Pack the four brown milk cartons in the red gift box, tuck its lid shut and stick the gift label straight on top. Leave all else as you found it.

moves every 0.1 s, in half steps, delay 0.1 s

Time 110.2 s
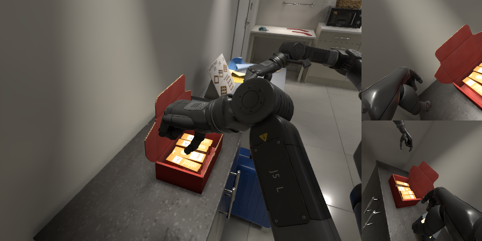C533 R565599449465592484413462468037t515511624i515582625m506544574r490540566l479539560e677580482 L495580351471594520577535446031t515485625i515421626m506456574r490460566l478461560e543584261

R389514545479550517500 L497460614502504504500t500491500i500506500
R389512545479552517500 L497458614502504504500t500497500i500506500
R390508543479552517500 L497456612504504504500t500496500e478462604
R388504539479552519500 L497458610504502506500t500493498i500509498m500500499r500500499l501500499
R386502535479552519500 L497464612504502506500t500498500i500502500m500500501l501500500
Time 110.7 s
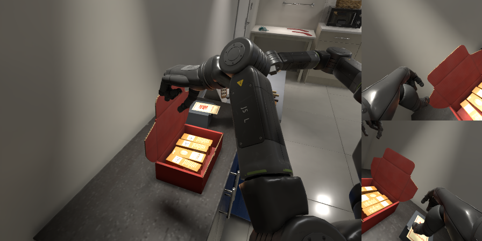C533 R537603460448584486415450513037t515512624i515582625m506544574r490540566l479539560e661578484 L494571380470593523574538445016t515475625i516432626m506457574r490460566l478461560e534578285

R386504531479552519500 L495474615502502504500m500500501
R385504527479554517500 L495486613502502502500
R389504521479552517500 L495498607502502502500t500501500
R410502510483542515500 L495506584
R436500502489532511500 L498510558
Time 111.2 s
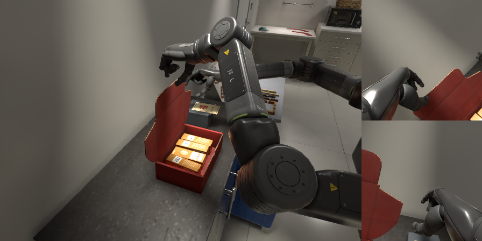C533 R509604468434575497436446554037t515512624i515582625m506544574r490540566l479539560e635586481 L492567408469592524573540444014t515474625i516433626m506457575r490460566l479461560e535572311

R468498500494520506500 L500504528
R490496497 L502500508
hold
hold
R500498498
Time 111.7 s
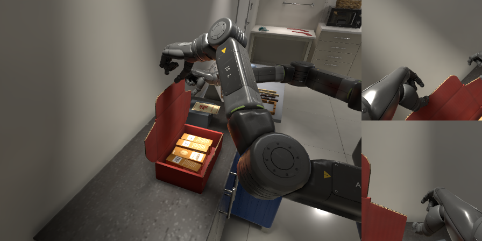C533 R503605468431572502445446563037t515512624i515582625m506544574r490540566l479539560e625589477 L492568414468591525572541444014t515474624i516433626m506457575r490460566l479461560e536571318

L500512496t500498500i499502500
L500532496e495516490
L502548494e493524486
L502550494
L502538494
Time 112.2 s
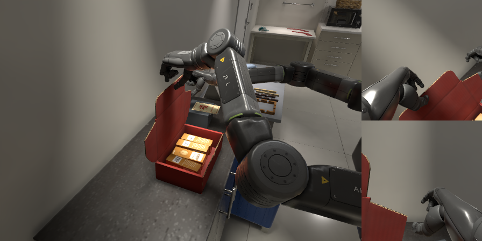C533 R502605468431572502445446563037t515512624i515582625m506544574r490540566l479539560e625590477 L492575414468591525572541444012t515472624i515435626m506457575r490460566l479461560e535574317

L502520496
hold
hold
Lt500495500i501507500
hold
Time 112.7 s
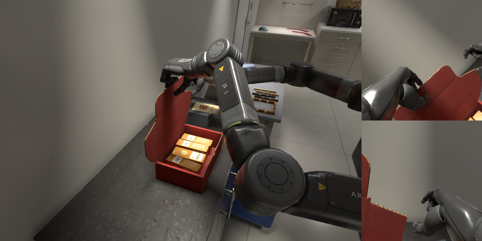C533 R503605468431572502445446563037t515512624i515582625m506544574r490540566l479539560e625590477 L492579413468591525572541444011t515472624i515435626m506457575r490460566l479461560e535577315

Lt500495500i501508500
Lt500495500i501507500
Lt500496500i501507499
Lt500495500i501506499
Lt500493498i501509497m500500499
